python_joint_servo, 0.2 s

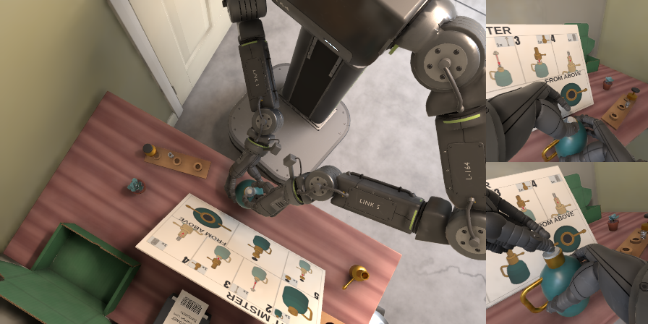R joints -3 2 -53 80 -67 -37 148, 396 105 44, 44 72 -54, 85 -52 0, 68, tips 13 -4 105, 18 76 106, 3 78 106, -10 76 103, -24 76 92. L joints 41 58 -95 119 -19 -35 134, 394 109 125, 8 -63 -77, -100 -10 -2, 14, tips 13 -21 104, 13 -58 105, 5 -36 62, -8 -34 56, -18 -33 49. Torso joints 897. Base. Camera 471 153 1106, -12 -11 -99, -67 74 0
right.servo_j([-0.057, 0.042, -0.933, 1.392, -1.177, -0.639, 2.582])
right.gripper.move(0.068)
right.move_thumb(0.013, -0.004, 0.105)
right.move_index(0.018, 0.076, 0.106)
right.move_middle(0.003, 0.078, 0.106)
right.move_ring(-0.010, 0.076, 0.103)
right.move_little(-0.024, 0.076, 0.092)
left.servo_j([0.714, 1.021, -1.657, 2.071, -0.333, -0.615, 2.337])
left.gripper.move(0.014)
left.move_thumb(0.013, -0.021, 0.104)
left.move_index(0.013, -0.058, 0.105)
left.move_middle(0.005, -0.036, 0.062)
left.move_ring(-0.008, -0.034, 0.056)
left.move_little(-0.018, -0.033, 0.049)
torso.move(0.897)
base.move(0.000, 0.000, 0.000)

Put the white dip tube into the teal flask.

right.servo_j([-0.056, 0.043, -0.932, 1.390, -1.173, -0.636, 2.584])
right.gripper.move(0.053)
right.move_thumb(0.014, 0.040, 0.101)
right.move_index(0.017, 0.050, 0.103)
right.move_middle(0.004, 0.064, 0.104)
right.move_ring(-0.010, 0.069, 0.103)
left.servo_j([0.751, 1.045, -1.661, 2.125, -0.272, -0.638, 2.297])
left.move_index(0.012, -0.058, 0.105)
left.move_middle(0.005, -0.037, 0.063)
left.move_ring(-0.008, -0.034, 0.055)
